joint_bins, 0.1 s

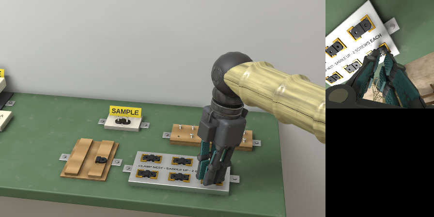R joints 107 35 69 91 -66 -80 -96, 785 -120 847, -15 9 -98, -56 -83 1, 12. Torso joints 495. Camera -6 -358 1533, 77 34 -54, 41 -91 0

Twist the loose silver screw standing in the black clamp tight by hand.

127 127 129 128 125 125 105 28 128
